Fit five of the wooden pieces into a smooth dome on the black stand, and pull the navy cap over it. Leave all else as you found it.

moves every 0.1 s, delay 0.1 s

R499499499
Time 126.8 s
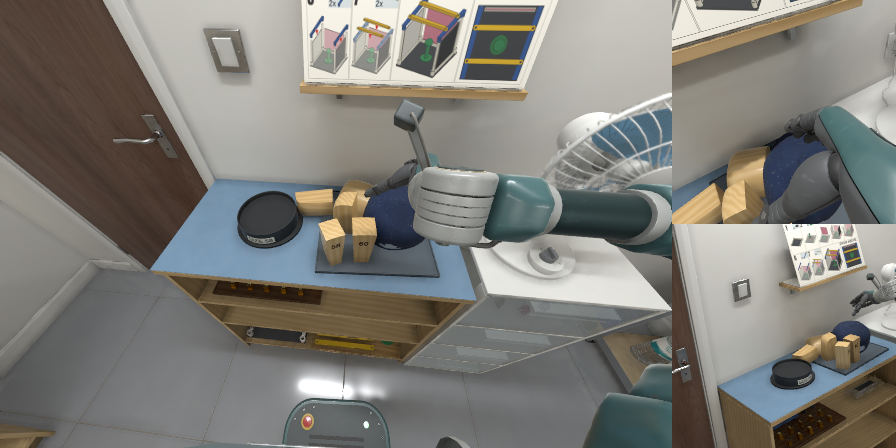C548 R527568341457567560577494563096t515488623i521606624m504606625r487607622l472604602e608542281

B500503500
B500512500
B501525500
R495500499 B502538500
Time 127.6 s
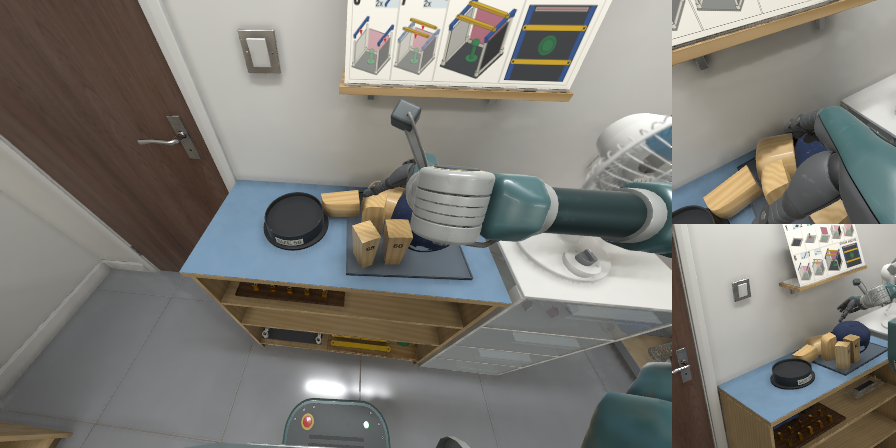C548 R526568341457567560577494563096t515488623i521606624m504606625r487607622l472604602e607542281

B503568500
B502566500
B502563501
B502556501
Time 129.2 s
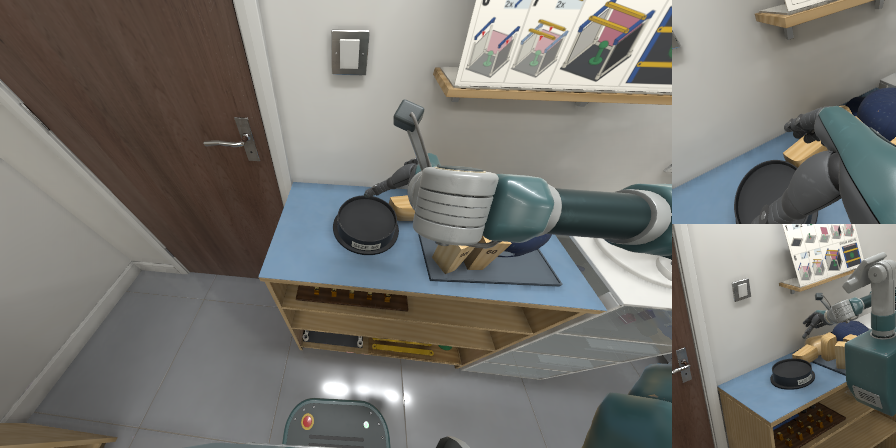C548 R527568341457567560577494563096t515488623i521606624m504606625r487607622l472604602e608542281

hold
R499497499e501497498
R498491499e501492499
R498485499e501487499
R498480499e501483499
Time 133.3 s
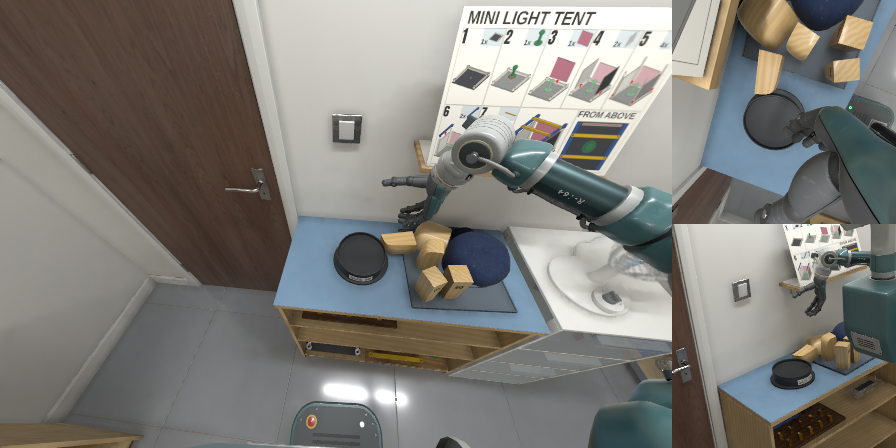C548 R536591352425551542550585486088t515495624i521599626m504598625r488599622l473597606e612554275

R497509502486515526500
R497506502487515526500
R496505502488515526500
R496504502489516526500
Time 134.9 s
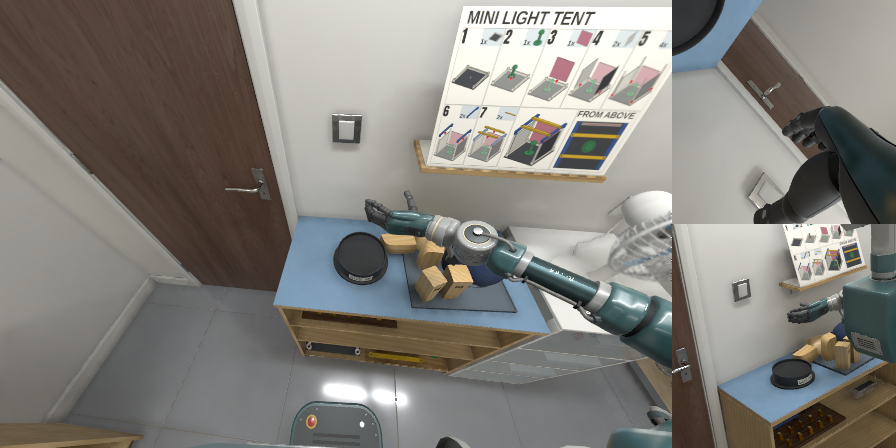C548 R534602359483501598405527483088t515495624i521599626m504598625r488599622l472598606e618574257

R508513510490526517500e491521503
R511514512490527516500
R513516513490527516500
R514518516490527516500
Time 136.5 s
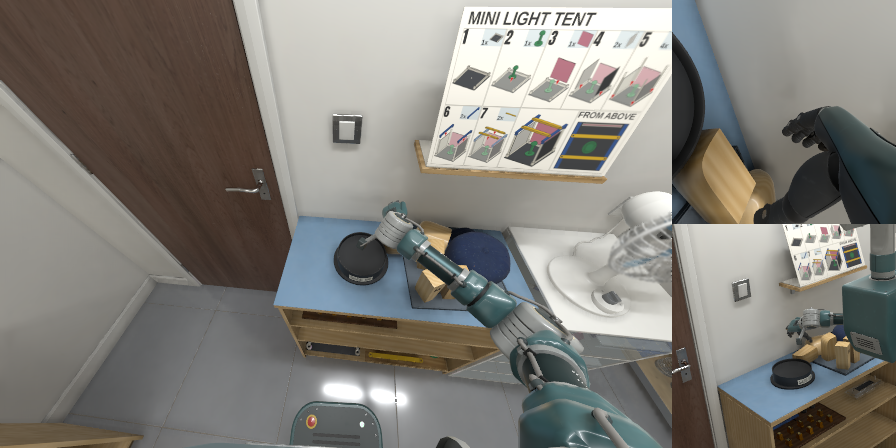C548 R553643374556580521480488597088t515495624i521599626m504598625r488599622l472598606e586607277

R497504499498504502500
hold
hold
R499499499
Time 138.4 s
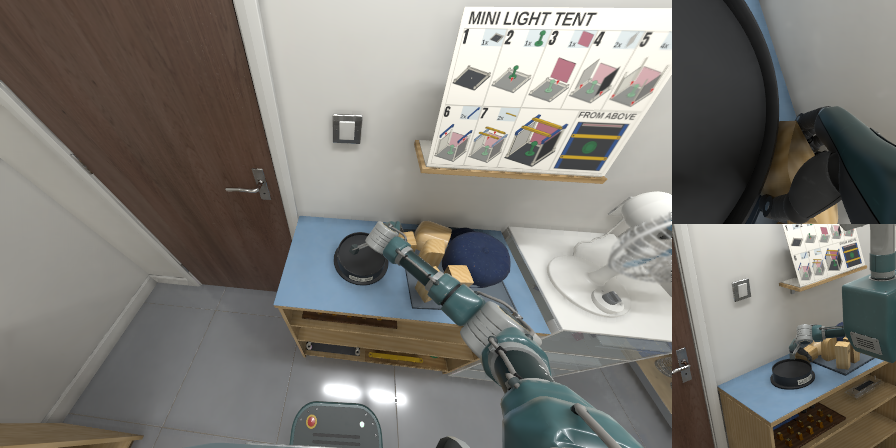C548 R553667372554584501494503600061t515509624i521586626m504583625r488584622l473583611e575613280

Rt499500500i500495500m500495500r500495500
Rt500499500i500495500m500501500r499500500
Ri500495500m500501500r500501500
Ri500500499m500499500r500499500l500501500
Rt501517499i500493499m500494499
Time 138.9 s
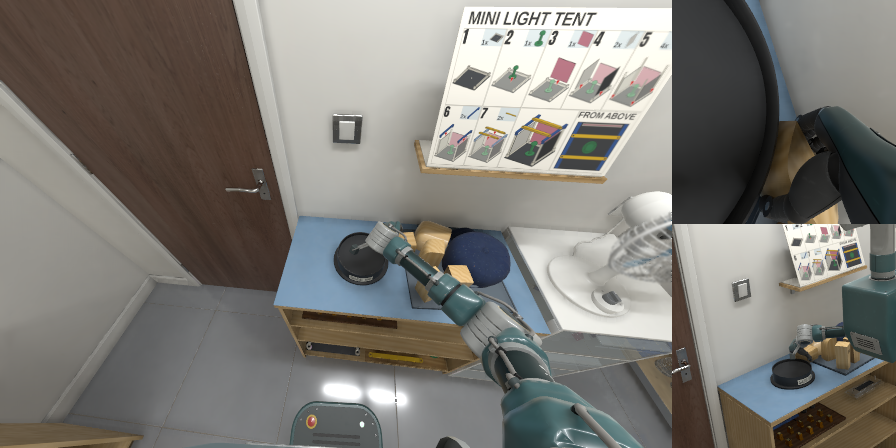C548 R553667372554584501494503600058t515508624i521580626m504582626r487582622l472590609e575613280

Rt502534494i500485498m500490498r500496500l500499500
Rt503544488i499478496m500488497r500494499l500498500
R499496499i499477496m500487497
R499492499t502542488i499475495m500485497r501493499
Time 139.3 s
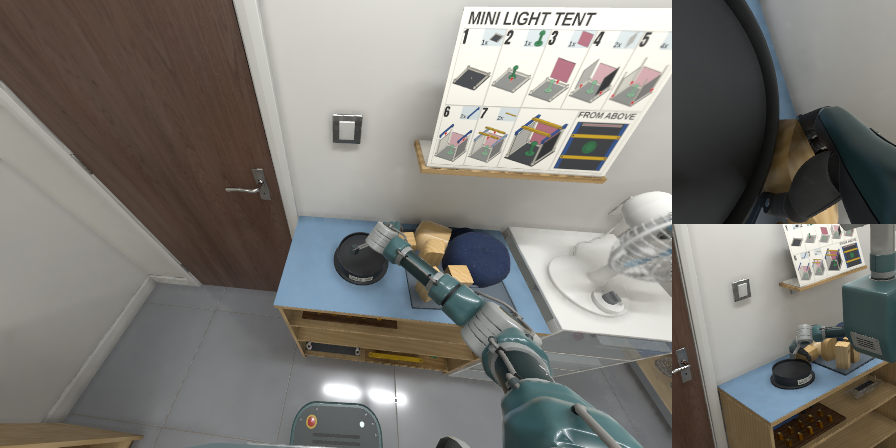C548 R553667372554584501494503600053t516512624i521580625m504580625r487580622l473585610e575613280

R499486499i500474495
R499484499
R499487499t500542487m501485496
hold
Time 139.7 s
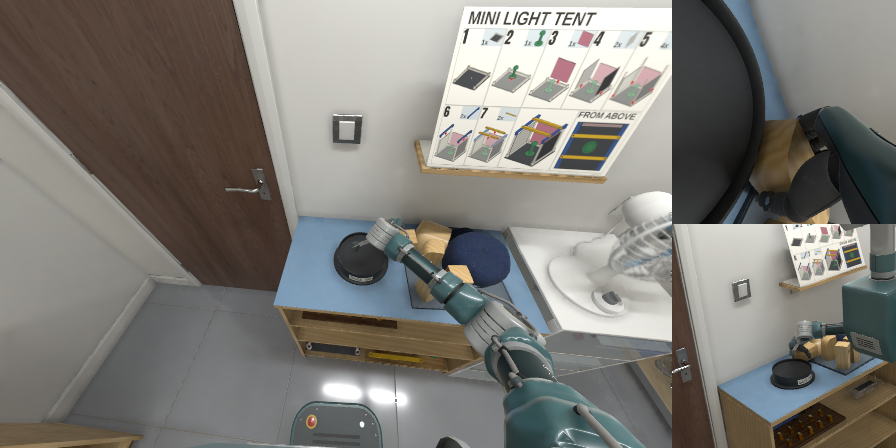C548 R553662372554584501494502600053t517512625i521580625m504580626r488580622l473584610e576612280

hold
hold
R496486499
R492474498501501500500
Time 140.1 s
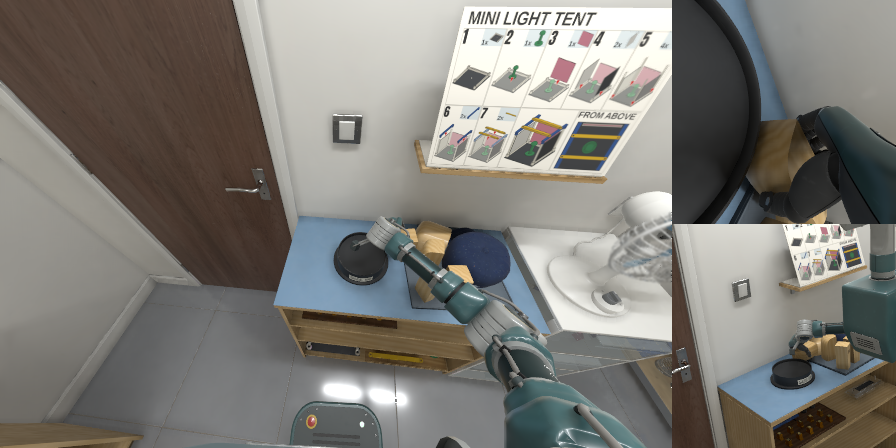C548 R553661372554584501494503600053t517512624i521580625m504580626r488580622l473584610e576612280

R485468497508504502500
R479471494515509504500e496503498
R477477491521513507500
R478483491524515509500
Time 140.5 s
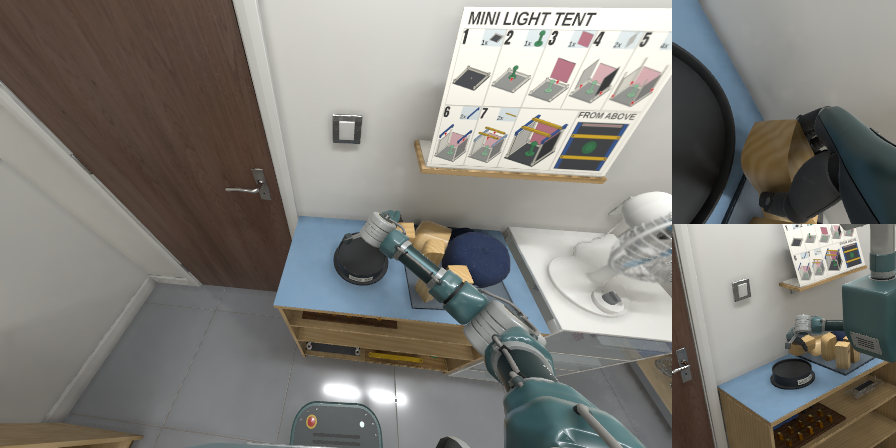C548 R546649371551586509503488599053t517512624i521580625m504580626r488580622l473584610e576612280

R481489491525517510500
R482490493525517511500
R483491493525517513500t499543487
R484491493524517514500e481514491
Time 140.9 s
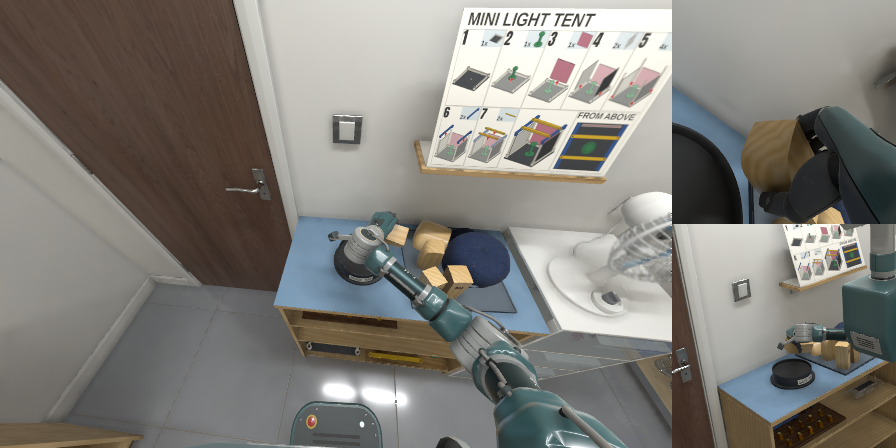C548 R539645369542586529529457585053t516512624i521580625m504580626r488580622l473585610e570619275

R485492493524516515500e480513492
R485492493523516515500e478512492
R485493493522516517500e476512492
R485492493522516518500e476510493
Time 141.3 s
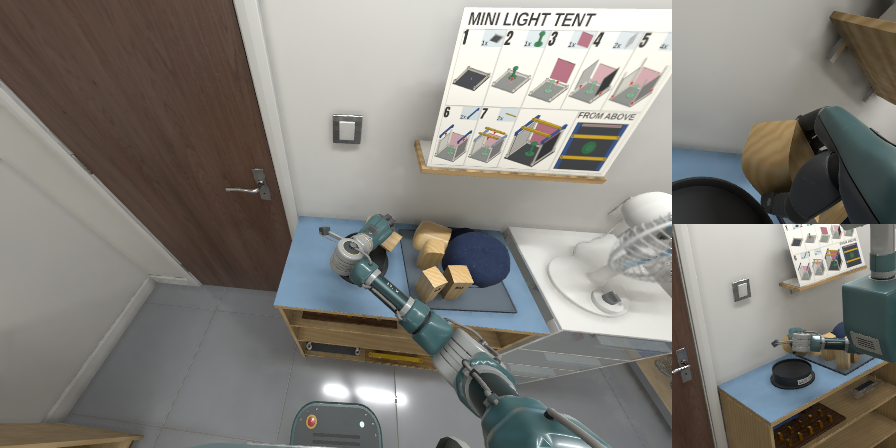C548 R532641367532581549558442557053t515512624i521579625m504580626r488580622l473585610e562625271

R485493493522515519500e476509493
R484493493521514520500e475508493
R484494493520513522500e475507493
R483493493520513523500e475506493
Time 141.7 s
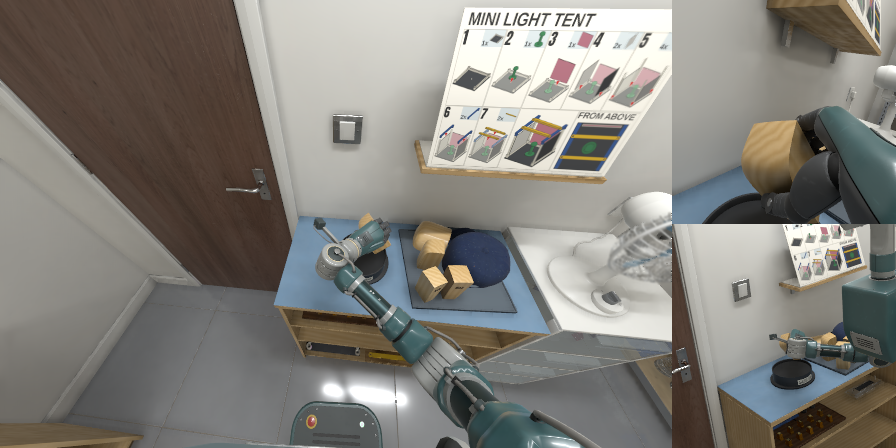C548 R526639366522571567583450525053t514511624i521579625m504580626r488580622l473585610e552629268

R481493492519512523500e475505493
R480494492518511523500
R477498492516509521500t503543487i500477495
R476503492513507517500
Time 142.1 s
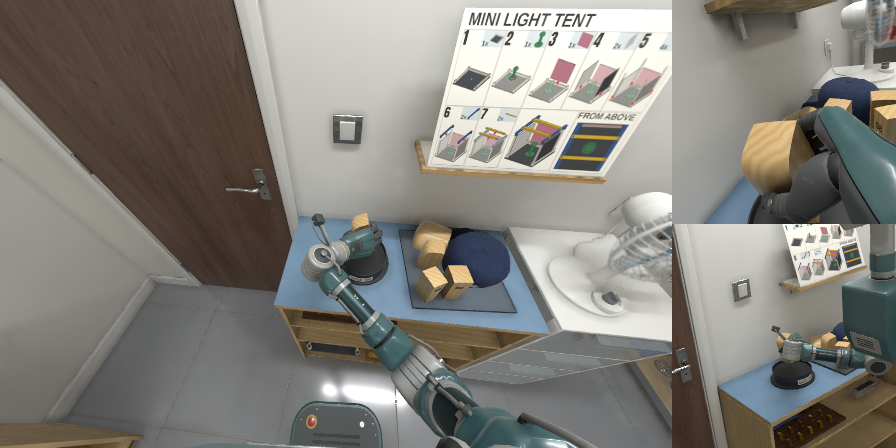C548 R518636363513557581597478500053t514512624i521579625m504580626r488580622l473585610e541631264

R482512494507504510500e491500499
R490518496503501504500e504498504
R497513499e507498505
hold
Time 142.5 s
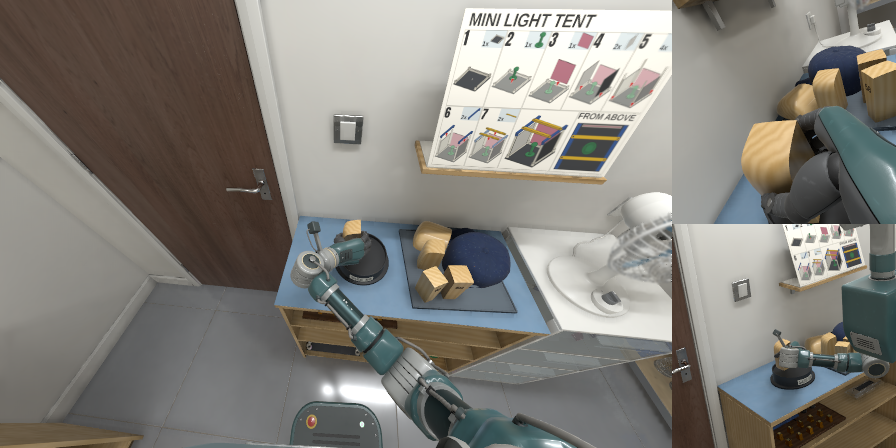C548 R512641362510550586599491494053t514512624i521579625m504580626r488580622l473585610e537632263

hold
hold
Rt504543487r499494499
R499500499
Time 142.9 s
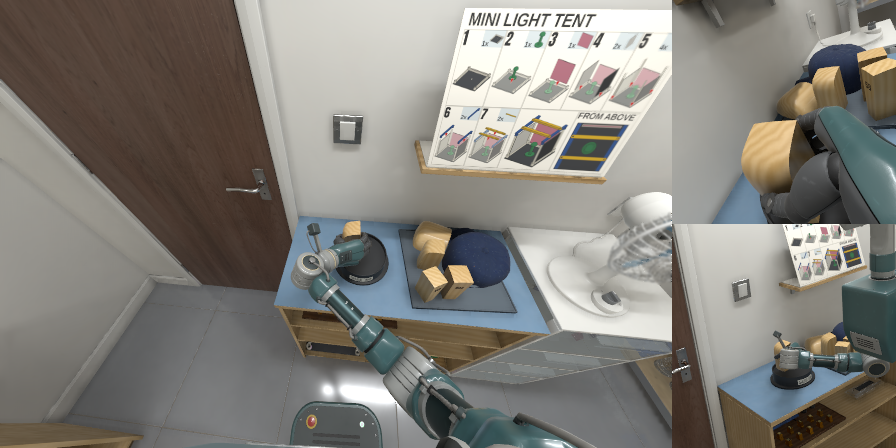C548 R512642362510550586599491494053t514512624i521579625m504580626r488580622l473585610e537632264

R498504500500501501500
R496509500500502502500
R495511500500502502500e496499503
R496511500500501502500e500498505
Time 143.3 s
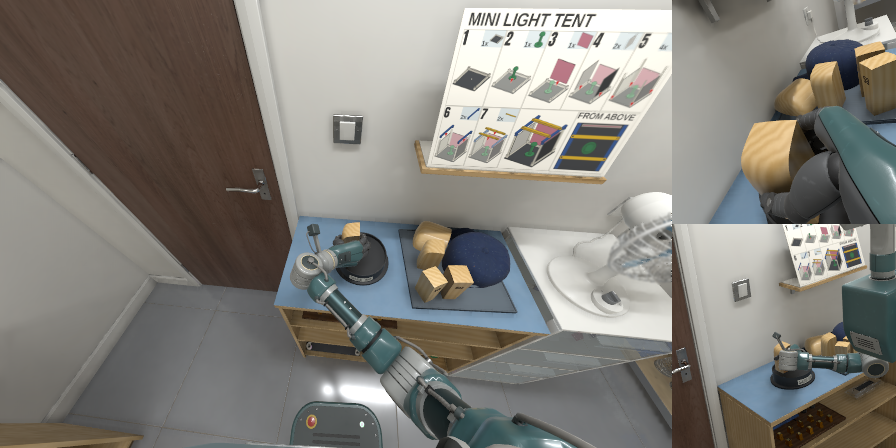C548 R511644362511551585599492492053t515512624i521579625m504580626r487580621l473586610e536632264

R498509500
R499507500
R498506499
R498504499
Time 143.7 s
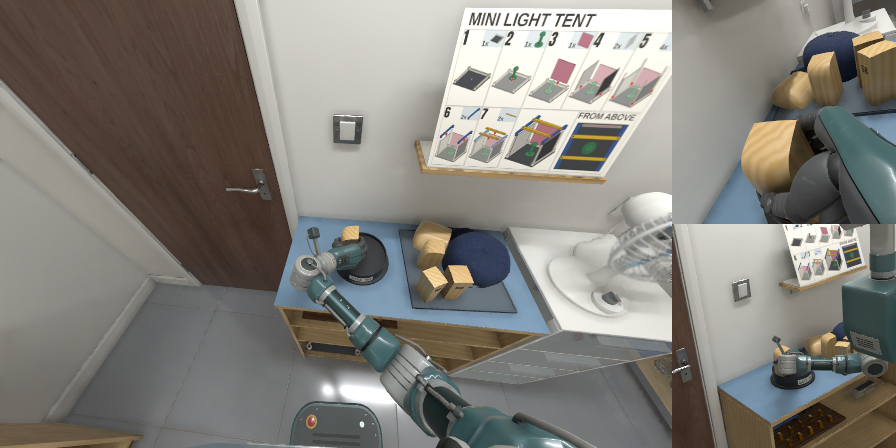C548 R511648362510551585599494492053t515512624i521579625m504580626r487580621l473586610e536631265

R499502499
hold
hold
hold
Rt501520497i500499500m500507500r500507500l499509497
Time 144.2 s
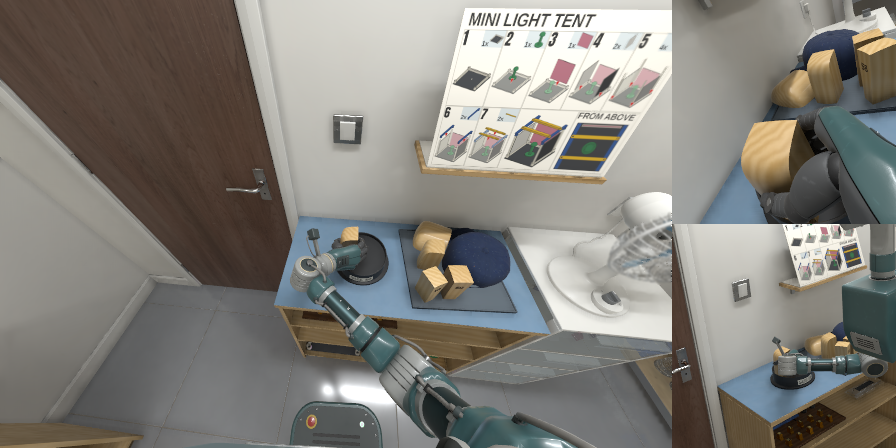C548 R510649363510551585599494492053t515512624i521579625m504580625r487580621l473586610e536631265

Rt500487500i500513500m500513500r500513500
Rt501482500i500517499m500514500r500516499l499508497
Rt503480499i500515498m500510499r500510499
R499500499t500493499i500501500m500499500r500498500
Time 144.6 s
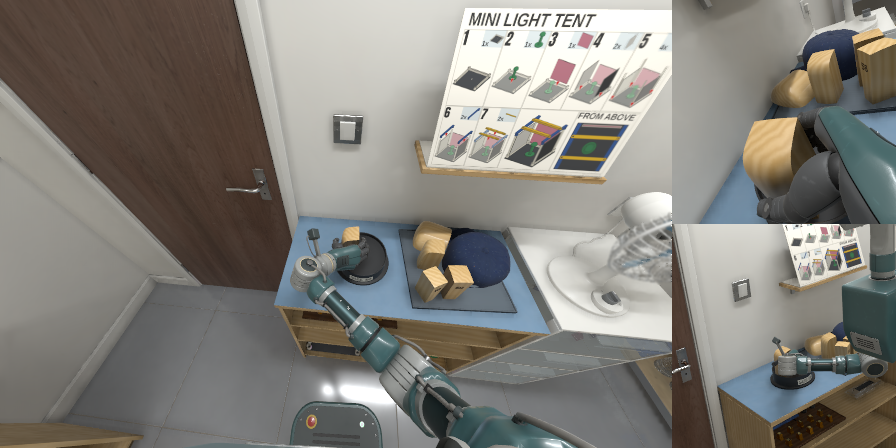C548 R511649363510551585599494492079t515500625i521594625m504593626r487595621l472595607e536631265

Rt499503500i500492501m500494500r500492501
Rt498507500i500490501m500493500r501492501
Rt499507500m500496500
Rt500505500m500498500
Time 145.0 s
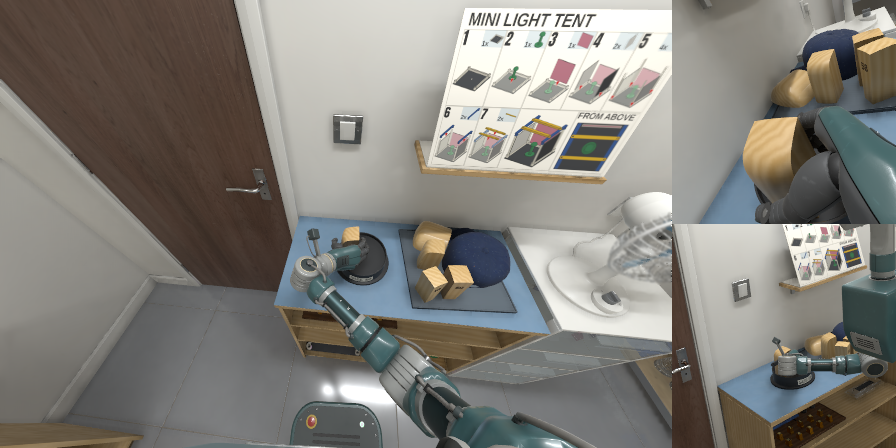C548 R511649363510551585599494492071t515502624i521588625m504588625r488588622l472595607e536631265

Rt500503500
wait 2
R499493492t500498500i500503500m500503500r500504500l501498501
R499487485t500493500i500509500m500509500r500509500l500503499
R499485481t500488500i499511500m500514500r500512500l500507497
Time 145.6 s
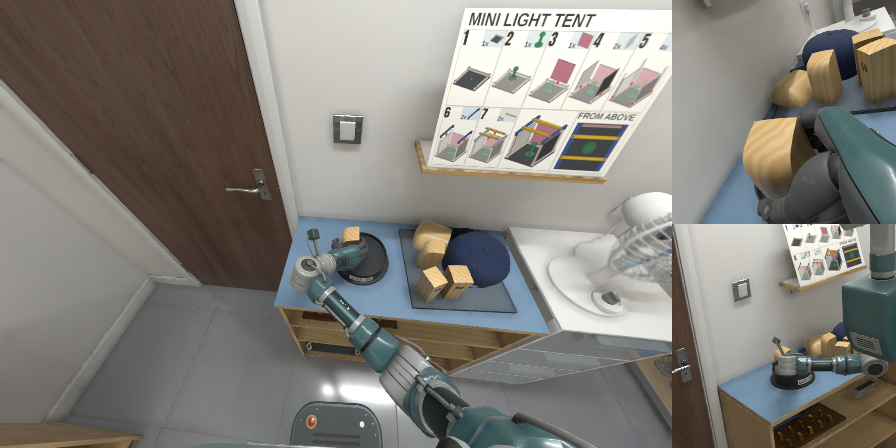C548 R510648362510551585599494492068t515504624i521588625m504588625r488588622l472594607e536631264

R500485481r500510500
R500482486i500506500
R501479490e505500501
R508473495500500499500
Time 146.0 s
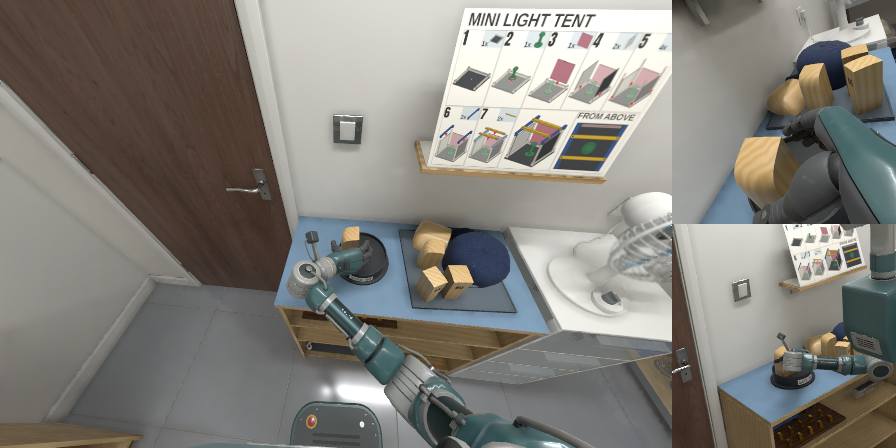C548 R511642355510551585599494492093t515493624i521600625m504601625r488601622l472600605e538633260

R518469499498499497500
R532469501494497492500
R543472502490494486500e540494508
R553480503486491481500e548493503
